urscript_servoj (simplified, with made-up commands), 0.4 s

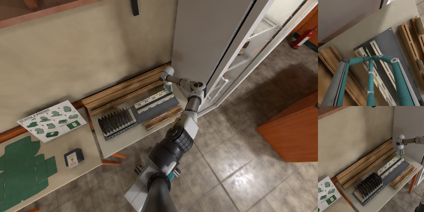R joints 37 73 -60 75 78 -70 -100, 422 -682 115, -7 -5 -100, -19 98 -4, 0, tips 0 -5 199, 6 4 200, -5 2 199. Torso joints 530. Base. Head -49 64. Camera 14 -60 1269, 29 -32 -90, -75 -66 0
servoj([0.6476, 1.2770, -1.0473, 1.3141, 1.3659, -1.2197, -1.7407])
rq_move(255)
set_thumb([0.000, -0.005, 0.199])
set_index([0.006, 0.004, 0.200])
set_middle([-0.005, 0.002, 0.199])
set_torso([0.530])
set_base([0.000, 0.000, 0.0000])
set_head([-0.8500, 1.1208])

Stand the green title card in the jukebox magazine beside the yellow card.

servoj([0.7443, 1.1453, -1.0457, 1.1080, 1.3147, -1.2853, -1.8488])
rq_move(249)
set_thumb([0.000, 0.006, 0.195])
set_index([-0.009, -0.006, 0.193])
set_middle([0.008, -0.005, 0.193])
set_base([0.000, 0.000, -0.0002])
set_head([-0.8478, 1.1205])
